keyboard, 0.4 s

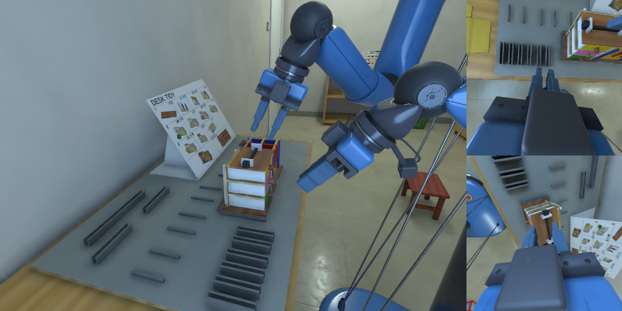R 63 193 559, -36 93 10, -88 -38 28, 32. L 129 248 419, -59 77 27, 42 0 91, 12. Base. Camera 1267, -1 42 91, 100 4 0

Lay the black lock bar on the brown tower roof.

esc
